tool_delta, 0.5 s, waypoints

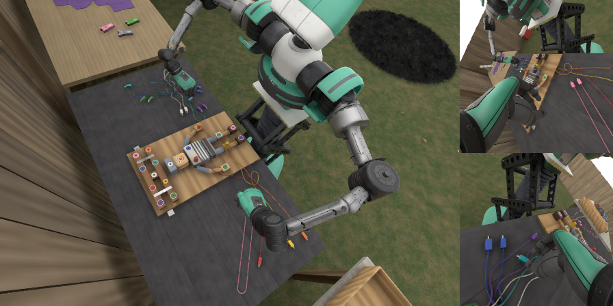R -104 886 793, -2 100 -4, 90 0 -44, 8, tips 22 31 124, 21 63 126, 5 44 116, -9 32 67, -20 35 61. L 136 706 176, -21 98 -1, 4 0 -100, 9, tips 21 -30 124, 21 -63 125, 5 -44 116, -9 -33 67, -20 -34 60. Base. Camera 928, 11 88 46, 99 -12 0

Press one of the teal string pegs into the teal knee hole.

R498501537500512497501t500500500i500499500m500500500r500500500l501500501 L500500500500500500501t500500500i500500500m500500500r500500501l501500500 B500500500
